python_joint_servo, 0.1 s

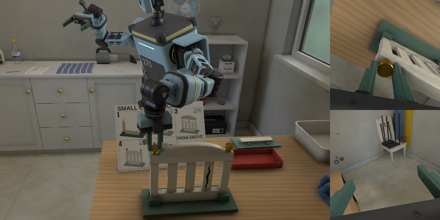R joints 71 68 -10 134 -101 65 22, 451 -261 539, 81 51 -29, 55 -83 9, 110. L joints 95 71 -64 64 80 -101 69, 472 629 269, -1 0 -100, -97 23 1, 26. Torso joints 467. Base. Camera 912 1336 812, -51 -75 -43, -83 55 3
right.servo_j([1.233, 1.191, -0.169, 2.335, -1.765, 1.130, 0.375])
right.gripper.move(0.110)
left.servo_j([1.663, 1.231, -1.115, 1.123, 1.396, -1.755, 1.196])
left.gripper.move(0.026)
torso.move(0.467)
base.move(0.000, 0.000, 0.000)

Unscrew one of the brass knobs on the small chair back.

right.servo_j([1.239, 1.190, -0.170, 2.334, -1.764, 1.133, 0.376])
left.servo_j([1.685, 1.231, -1.143, 1.124, 1.401, -1.753, 1.721])
left.gripper.move(0.016)
